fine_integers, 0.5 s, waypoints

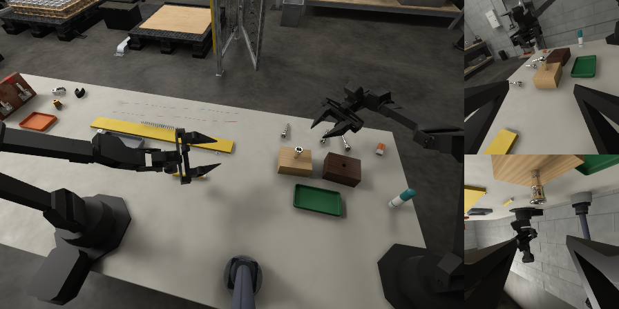R 443 -187 954, -65 72 -26, -75 -66 3, 50. L 272 125 979, 43 -88 -21, -87 -33 -37, 66. Camera -87 13 1461, 60 10 -80, 17 -99 0
44268,-18717,95355,-19716,9142,15366,5002,27162,12488,97903,15652,-14694,16171,6600

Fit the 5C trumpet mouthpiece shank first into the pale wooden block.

44435,-18951,95730,-19734,9103,15341,5002,27168,12476,97916,15648,-14693,16174,6600
